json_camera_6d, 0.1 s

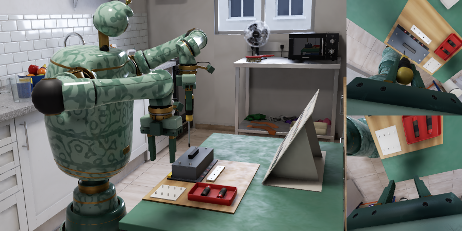R -30 120 1156, 3 97 24, 92 6 -38, 50. L 57 -35 1481, 2 97 24, 2 24 -97, 29. Base. Camera 568, -3 -97 -24
{"right": {"position": [-0.030, 0.120, 1.156], "rotation": [0.386, -0.237, 0.891, 0.922, 0.063, -0.383], "gripper": 0.050}, "left": {"position": [0.057, -0.035, 1.481], "rotation": [1.000, -0.024, 0.010, 0.016, 0.236, -0.972], "gripper": 0.029}, "base": [0.000, 0.000, 0.000]}

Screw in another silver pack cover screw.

{"right": {"position": [-0.031, 0.120, 1.156], "rotation": [0.386, -0.239, 0.891, 0.922, 0.063, -0.383], "gripper": 0.050}, "left": {"position": [0.040, -0.025, 1.439], "rotation": [0.875, -0.134, 0.465, 0.483, 0.191, -0.855], "gripper": 0.000}, "base": [0.000, 0.000, 0.000]}
